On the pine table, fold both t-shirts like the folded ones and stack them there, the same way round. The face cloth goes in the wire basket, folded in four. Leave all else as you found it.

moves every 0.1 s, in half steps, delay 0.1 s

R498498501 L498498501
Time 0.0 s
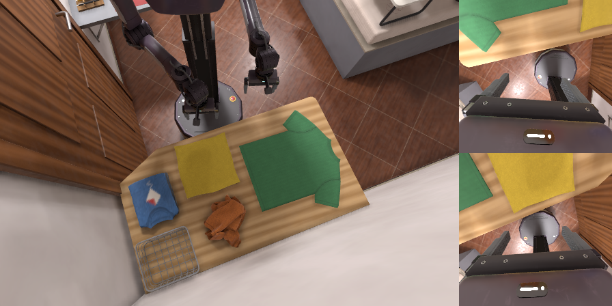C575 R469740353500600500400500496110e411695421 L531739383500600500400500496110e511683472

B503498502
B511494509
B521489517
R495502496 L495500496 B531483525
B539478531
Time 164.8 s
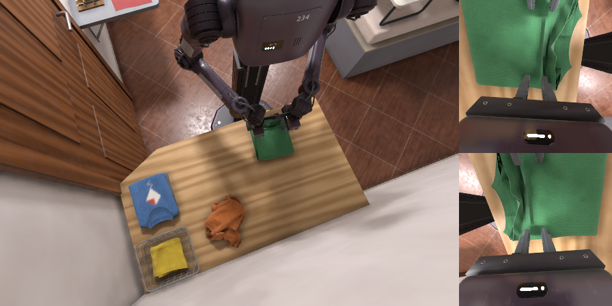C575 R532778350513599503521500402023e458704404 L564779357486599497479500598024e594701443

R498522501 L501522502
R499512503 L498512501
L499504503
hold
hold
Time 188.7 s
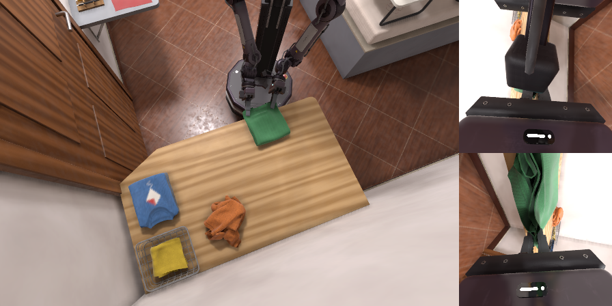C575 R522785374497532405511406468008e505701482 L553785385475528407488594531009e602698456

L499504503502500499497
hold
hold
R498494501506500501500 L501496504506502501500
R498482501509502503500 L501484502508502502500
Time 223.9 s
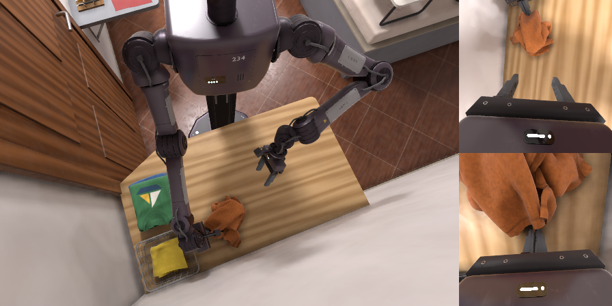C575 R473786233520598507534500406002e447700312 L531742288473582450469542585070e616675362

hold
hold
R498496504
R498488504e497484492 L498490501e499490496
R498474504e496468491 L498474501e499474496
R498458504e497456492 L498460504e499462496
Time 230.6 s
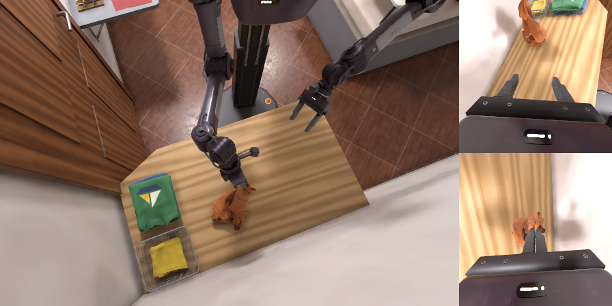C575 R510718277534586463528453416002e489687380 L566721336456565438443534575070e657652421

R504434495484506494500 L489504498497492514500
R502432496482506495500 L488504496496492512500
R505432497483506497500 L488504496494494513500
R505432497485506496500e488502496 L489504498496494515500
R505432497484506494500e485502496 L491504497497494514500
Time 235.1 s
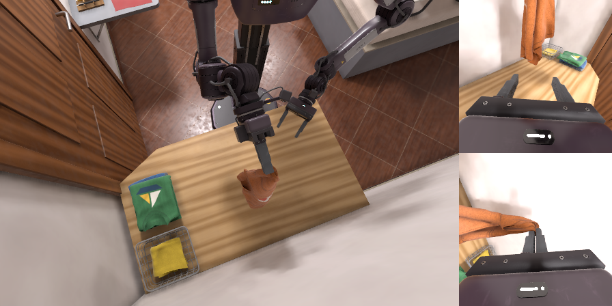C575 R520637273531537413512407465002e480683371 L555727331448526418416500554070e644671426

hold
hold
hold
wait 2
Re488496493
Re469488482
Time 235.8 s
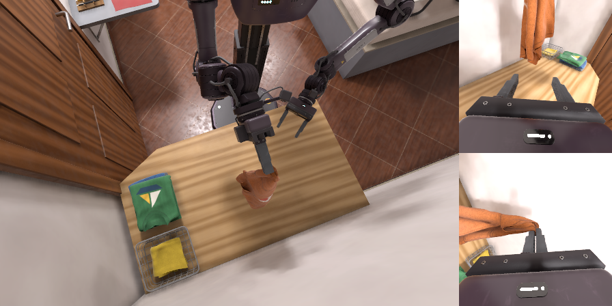C575 R520637273531537413512407465002e480683371 L555727331448526418416500554070e644671426

Re451482477
Re445476474
Re442472474
Re438468476
Re434464477
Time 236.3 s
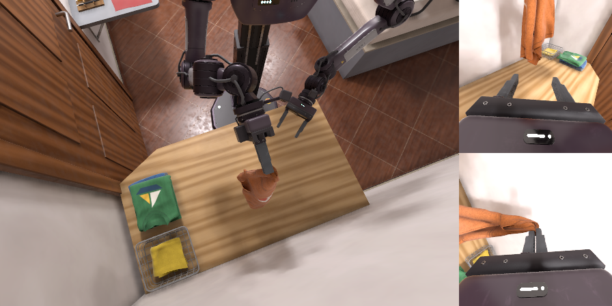C575 R519637273531537412512407465002e468678365 L555727331448526419416500554070e644671426

Re432458478
Re432454480
Re434448484
Re438444486
Re442442488
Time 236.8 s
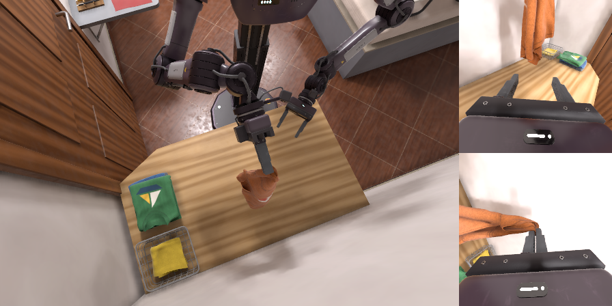C575 R519637273531537412512407465002e450666360 L555727331448526418416500554070e644671426

Re446440490
Re450436493
Re456438496
Re462438497
Re467438498
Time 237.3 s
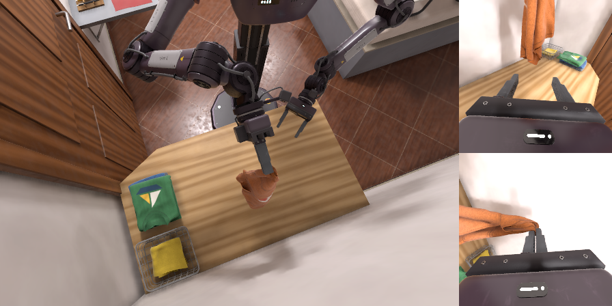C575 R519637273531537412512407465002e435650358 L555727331448526418416500554070e644671426

Re473440499
Re476442499
Re481444501
Re484446501
Re489446502
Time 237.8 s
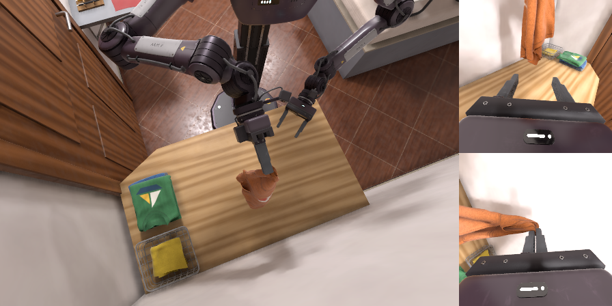C575 R519637273531537412512407465002e428633358 L555727331448526418416500554070e644671426

Re492448503
Re491446501
Re496448505
Re498452501
Re501452504
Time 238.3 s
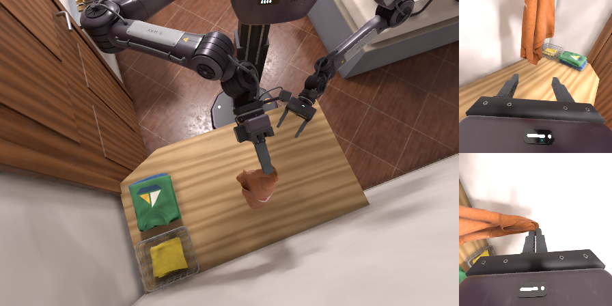C575 R519637273531537413512407465002e425618359 L555727331448526418416500554070e644671426

R499500503502500499500e504460499
R502502503505504497500e509476496
R506504501509506492500e514494488
R509508499514510488500
R512510499517512486500
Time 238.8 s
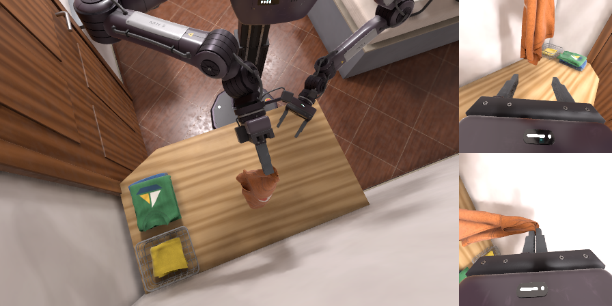C575 R520638273530541414507409459002e426610359 L555727331448526418416500554070e644671426

R510510501518512483500
R508510502518512483500
R508508502519512485500
R507508500519514485500
R507508500518514483500
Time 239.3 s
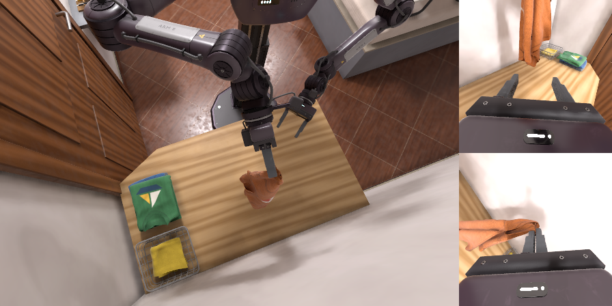C575 R523641272527552419488418444002e432609354 L555727331448526418416500554070e644671426

R507508500516512484500
R507508500517512486500
R507506503519512485500
R504504502519512485500
R504504502516512484500
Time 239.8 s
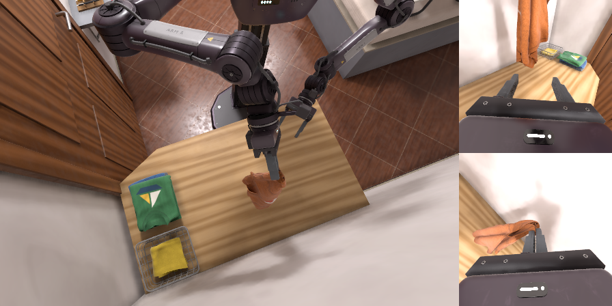C575 R525644271525561425470432434002e437609350 L555727331448526418416500554070e644671426

R504504502513516484500
R504504502511518483500
R504502502509518482500
R502502503509518482500e510502493
R502504503509518482500
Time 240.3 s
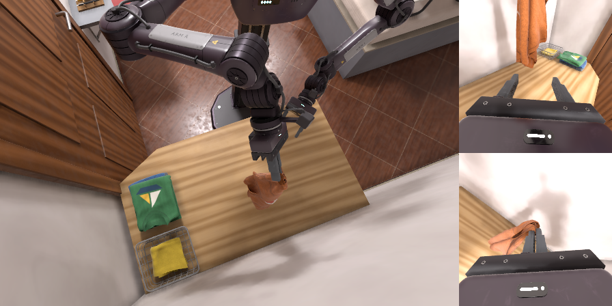C575 R526645271524566429449446433002e441610348 L555727331448526418416500554070e644671426

R502504503508518483500
R502504503509518484500
R503502501511518483500
R503502501509518482500
R502502503508518483500
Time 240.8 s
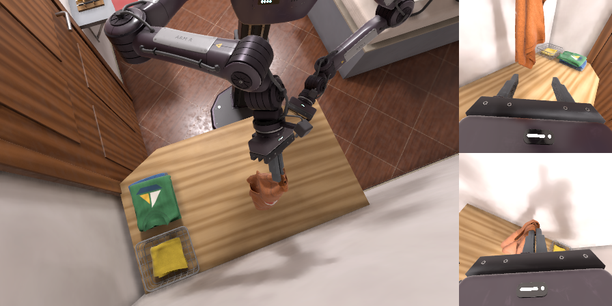C575 R527646271523569431430462439002e443611346 L555727331448526418416500554070e644671426

R501502504508518483500
R502500503509518482500
R501500502509518482500
R499502503511518483500e509498496
R501502504509518484500
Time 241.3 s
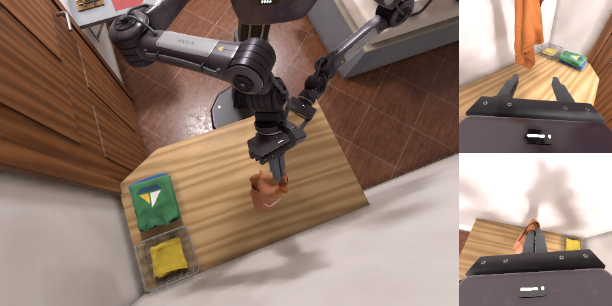C575 R528647271523571433416480450002e445613345 L555727331448526418416500554070e644671426

R502498503508518483500
R501498502509518482500
R499498503509516484500e504490499
R498500504507514488500
R498498504504510492500e503488501
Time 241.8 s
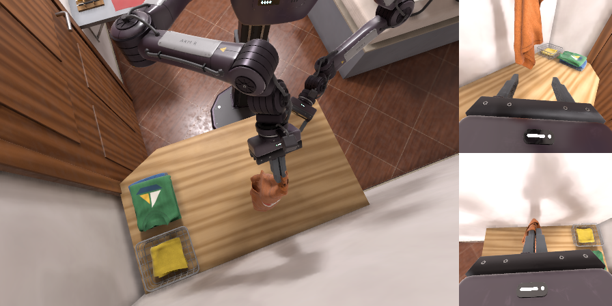C575 R528648271523573435407497464002e446612345 L555727331448526418416500554070e644671426

hold
R498496501499500498500
hold
hold
hold
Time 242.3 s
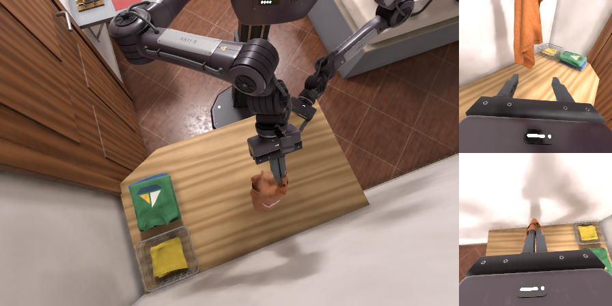C575 R528648271523573436406500466002e446610345 L555727331448526418416500554070e644671426

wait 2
L491496497500496500492
L482494488500492500500e482516488
L472490480502486499500e472526483
L465488473502482499500
L461488471503480501492
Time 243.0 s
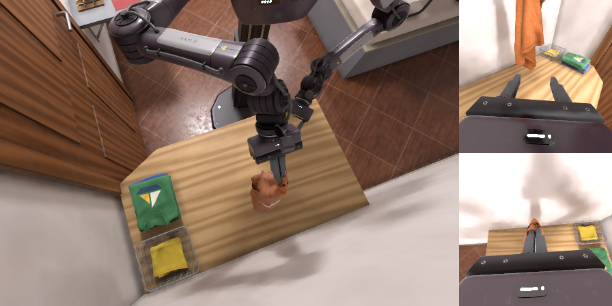C575 R528648271523573436406500466002e446610345 L552726328453527416412500548062e641674425

L464488471503480498500
L465486473503482498496
L465486473502482499500
L464488471502480499500
L464488471502480499500
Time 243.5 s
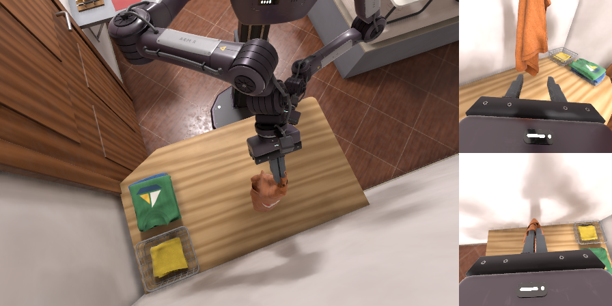C575 R528648271523573436406500466002e446610345 L542723319470529409405500532050e626685421

L464486471502480499500
L464486471503480501500
L464486471503480501500
L465488473503480498500
L465488473503482498500e420506467
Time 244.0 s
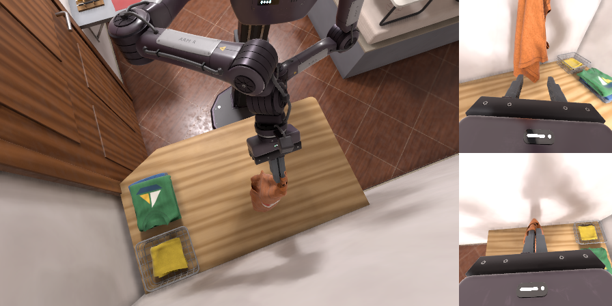C575 R528648271523573436406500466002e446610345 L531719310487532406401499513050e604693416

L466488474503482501500e425500466
L474488479503484501500
L482492488502490499500
L492494496500494500500
hold
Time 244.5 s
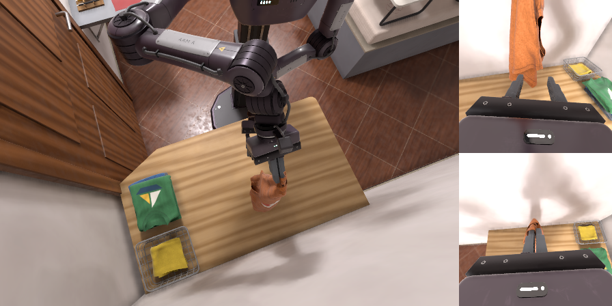C575 R527648271523573436406500466002e446610345 L523717304502534406400500498050e586693409

hold
hold
hold
hold
L501498502
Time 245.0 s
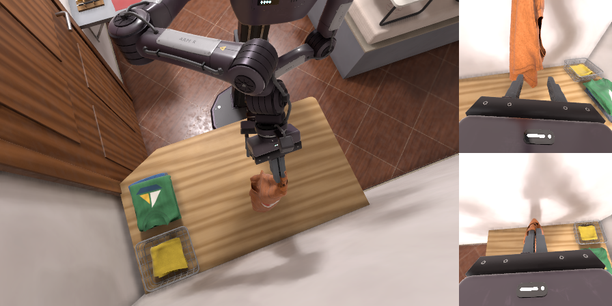C575 R528648271523573436406500466002e446610345 L523717303503534406400500497050e584693409

hold
L504498502
hold
hold
hold
hold
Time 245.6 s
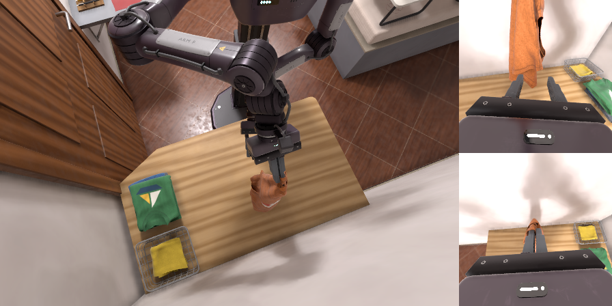C575 R528648271523573436406500466002e446610345 L523717303503534406400500497050e585693409

hold
Le506498487
Le512494475
L504500502500500500492e516490470
L501500497e509490474
L498500489e497494481
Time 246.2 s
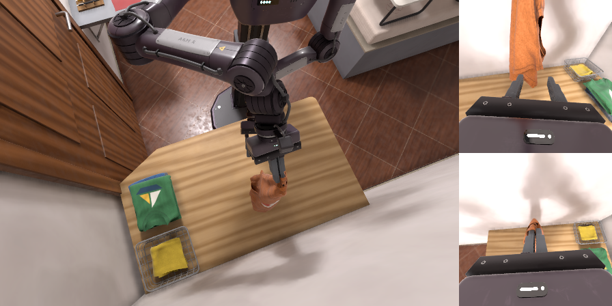C575 R528648271523573436406500466002e446610345 L523717303503534406400500497050e587692405

L494500480
L491502472
L491504468
L494506466
L496506464
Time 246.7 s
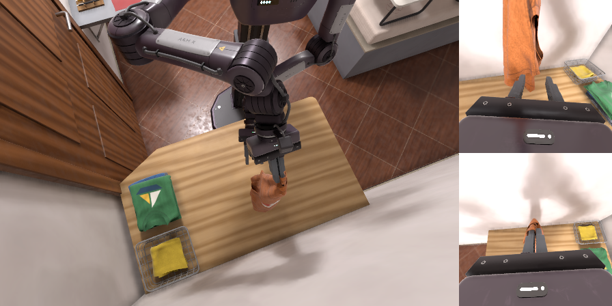C575 R528648271523573436406500466002e446610345 L520718295503534406400500497042e584690400

L497506466
L498506468500500500497
L501508468e488486472
L501508468e496482464
L502508467e495482467
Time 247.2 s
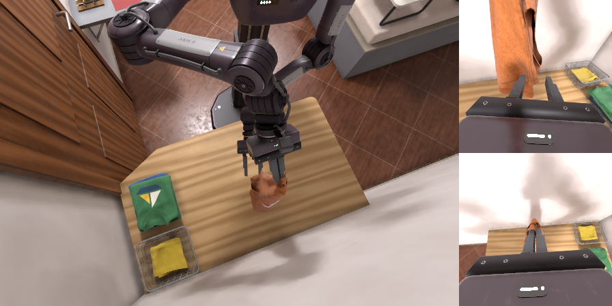C575 R528648271523573436406500466002e446610345 L519721285503534406400500497039e579687395

L503508472e492484477
L503506479e494486480
L503502491
L503498498
hold
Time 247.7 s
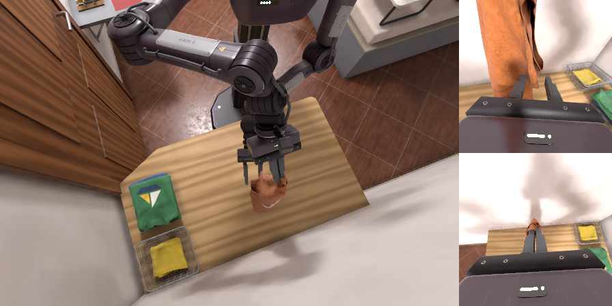C575 R528648271523573436406500466002e446610345 L520723279503534406400500497039e578684389

hold
hold
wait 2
L505498504
hold
hold
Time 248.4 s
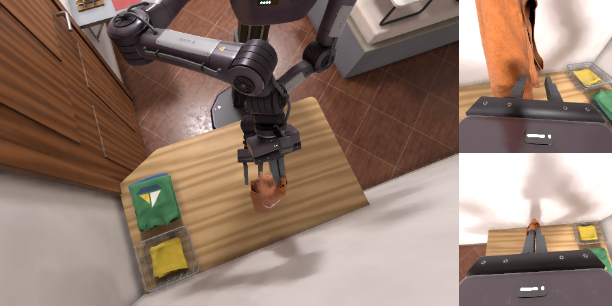C575 R528648271523573436406500466002e446610345 L520723279503534406400500497039e578684389

hold
hold
hold
L501496502500500500492
hold
L502498503
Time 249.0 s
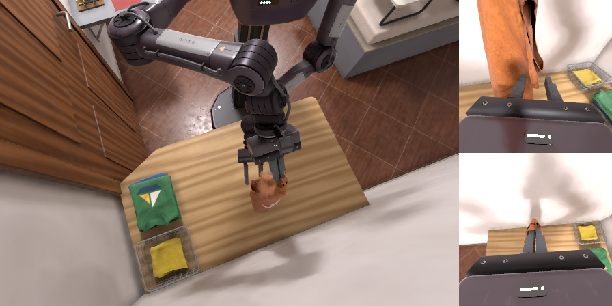C575 R528648271523573436406500466002e446610345 L520723279503534406400500497039e578684389

L502498503500500500492
hold
L502498503498500501492
hold
L502498503500500500492
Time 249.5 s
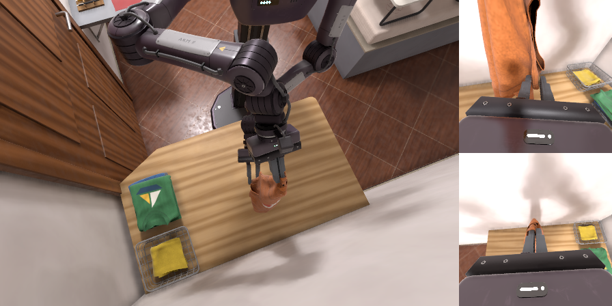C575 R528648271523573436406500466002e446610345 L520723279503534406400500497018e578684389

hold
L504498502500500500497
L502498503
L501498502500500500497
hold
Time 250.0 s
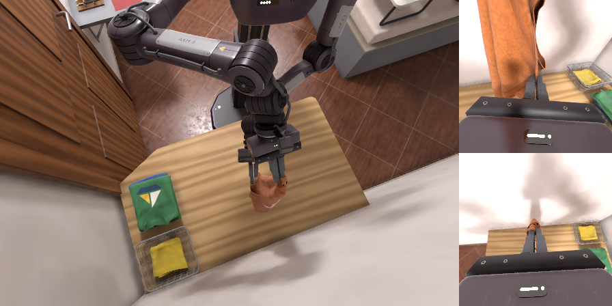C575 R528648271523573436406500466002e446610345 L520723279503534406400500497003e579684389

hold
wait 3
R500498507498498504500 L510496515499502496500
R497500509496494508500 L519492526499504491500
R493500512493490512500 L529488536498506487500
R492500513491488516500 L535486542499508484500
